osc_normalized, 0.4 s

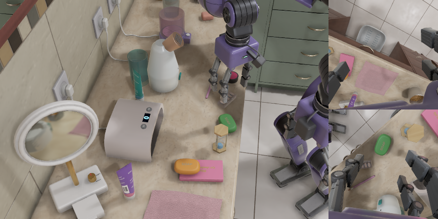R 538 -2 181, 1 0 -100, 100 -1 1, 75. L 573 340 259, 0 0 -100, 0 100 0, 128. Camera 1062 656 972, -29 -62 -73, -89 46 -4

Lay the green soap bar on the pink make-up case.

[0.003, -0.003, -0.521, 0.001, 0.003, -0.262, -0.17, 0.000, 0.001, 0.000, 0.000, 0.000, 0.000, -1.00]
